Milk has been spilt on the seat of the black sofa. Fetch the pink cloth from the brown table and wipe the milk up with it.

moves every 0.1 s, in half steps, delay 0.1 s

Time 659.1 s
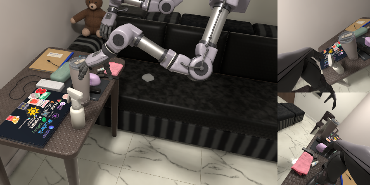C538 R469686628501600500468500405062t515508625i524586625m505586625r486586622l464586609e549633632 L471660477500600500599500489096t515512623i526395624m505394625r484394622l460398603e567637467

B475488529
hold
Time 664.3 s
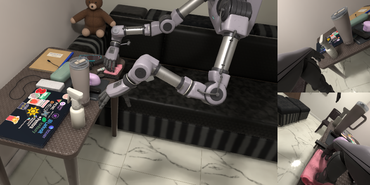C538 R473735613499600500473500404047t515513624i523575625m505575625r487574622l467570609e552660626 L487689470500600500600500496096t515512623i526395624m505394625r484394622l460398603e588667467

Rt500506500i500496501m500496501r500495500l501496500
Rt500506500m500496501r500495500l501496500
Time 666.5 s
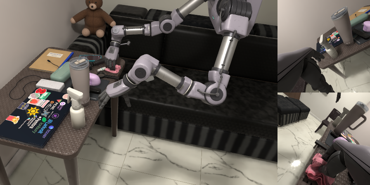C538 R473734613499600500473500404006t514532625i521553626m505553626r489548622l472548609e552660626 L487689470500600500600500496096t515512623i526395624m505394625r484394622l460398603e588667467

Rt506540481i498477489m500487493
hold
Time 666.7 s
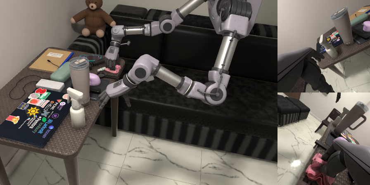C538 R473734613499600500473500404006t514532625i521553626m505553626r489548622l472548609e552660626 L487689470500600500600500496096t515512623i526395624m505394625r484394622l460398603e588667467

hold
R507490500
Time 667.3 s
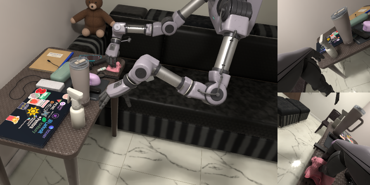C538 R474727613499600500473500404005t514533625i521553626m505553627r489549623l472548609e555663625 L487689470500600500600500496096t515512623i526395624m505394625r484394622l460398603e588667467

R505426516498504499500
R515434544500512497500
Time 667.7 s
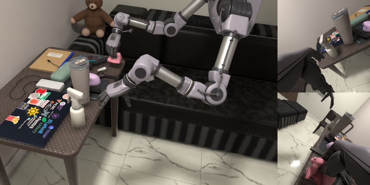C538 R476713619500600500467500405005t514533625i521553626m505553627r489549623l472548609e558666628 L487689470500600500600500496096t515512623i526395624m505394625r484394622l460398603e588667467

R531488608500530500500
R533500612498532499500
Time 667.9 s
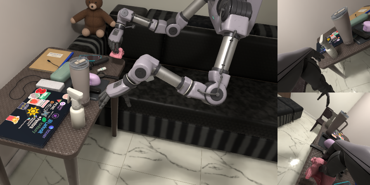C538 R479710629500600500458500409005t513533625i521553626m505553627r489549623l472548609e563668634 L487689470500600500600500496096t515512623i526395624m505394625r484394622l460398603e588667467

R533502612498532499500
R535504614500532500500
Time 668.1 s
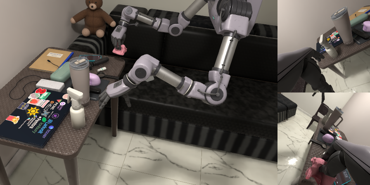C538 R482710641500600500448500414005t513533625i521553626m505553627r489549623l472548609e568671643 L487689470500600500600500496096t515512623i526395624m505394625r484394622l460398603e588667467

R539508612500530500500
R544514611500530500500
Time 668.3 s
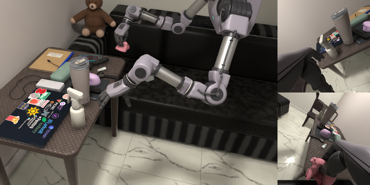C538 R486710652500600500439500421005t512533625i521552626m505553627r489549623l472548609e574671652 L487689470500600500600500496096t515512623i526395624m505394625r484394622l460398603e588667467

R550518607500530500500
R555524604500530500500
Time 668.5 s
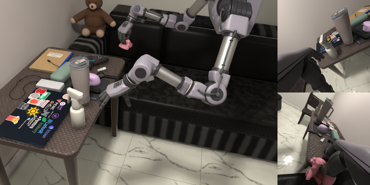C538 R490712663500600500431500428005t512533625i521552626m505554627r489549623l472548609e581671661 L487689470500600500600500496096t515512623i526395624m505394625r484394622l460398603e588667467

R558530599500530500500i498477490
R562536597500530500500
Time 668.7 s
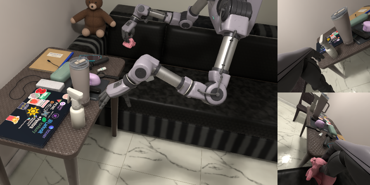C538 R496714674500600500424500436005t511533625i521552626m505554627r489550623l472548609e589669670 L487689470500600500600500496096t515512623i526395624m505394625r484394622l460398603e588667467

R566538589500528500500t508541481m500485493
R569544584500526500500t509542480
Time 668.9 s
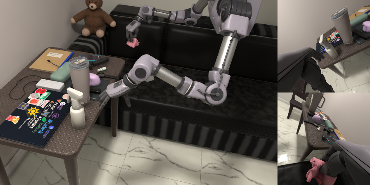C538 R503718684500600499417500444005t511532625i521550626m505553627r489550623l472548609e597666677 L487689470500600500600500496096t515512623i526395624m505394625r484394622l460398603e588667467

R572548581500526500500
R574550578502526501500i498478489m500485492
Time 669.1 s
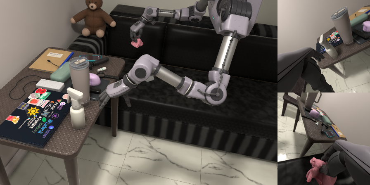C538 R510723692500600499412500452005t510532625i521550626m505553627r489550623l472548609e605663683 L487689470500600500600500496096t515512623i526395624m505394625r484394622l460398603e588667467

R575550576502526501500r501492496
R575552576500524500500
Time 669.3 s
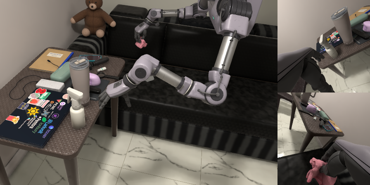C538 R517728700500600500408499460005t510532625i521550626m505553627r489550623l472548609e612659688 L487689470500600500600500496096t515512623i526395624m505394625r484394622l460398603e588667467

R576552579501526498500
R574552578501526498500
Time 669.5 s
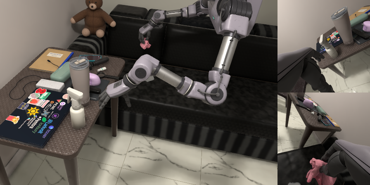C538 R525733708500600500405500468005t510532625i521550626m505553627r489548622l472548609e617656691 L487689470500600500600500496096t515512623i526395624m505394625r484394622l460398603e588667467

R572550574500524500500
R562542564500520500500
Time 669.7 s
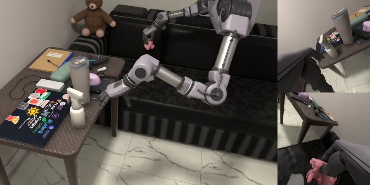C538 R533739716500600500403500477005t510532625i521550626m505553627r489548622l472548609e620653693 L487689470500600500600500496096t515512623i526395624m505394625r484394622l460398603e588667467

R549532552500516500500
R527518530501510498500
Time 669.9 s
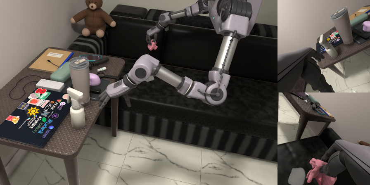C538 R539743723500600500401500484005t510532625i521550625m505553627r489548622l472548609e622652694 L487689470500600500600500496096t515512623i526395624m505394625r484394622l460398603e588667467

hold
R500502500
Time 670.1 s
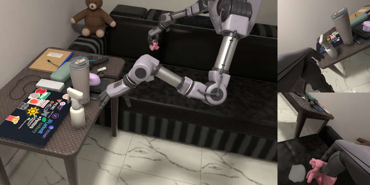C538 R541744725500600500401500487005t510532625i521550625m505553627r489548622l472548609e622651694 L487689470500600500600500496096t515512623i526395624m505394625r484394622l460398603e588667467

hold
hold
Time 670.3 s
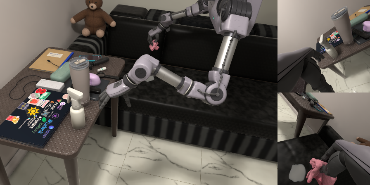C538 R541744725500600500401500487005t510532625i521550625m505553627r489548622l472548609e622652694 L487689470500600500600500496096t515512623i526395624m505394625r484394622l460398603e588667467

hold
hold
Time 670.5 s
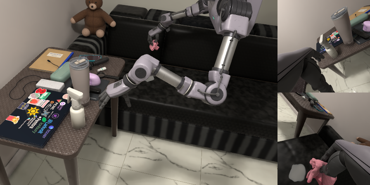C538 R541744725501600500401501487005t510532625i521550625m505553627r489548622l472548609e622652694 L487689470500600500600500496096t515512623i526395624m505394625r484394622l460398603e588667467

R500504500 L500504500
R500512500e500512500 L500512500e500512500
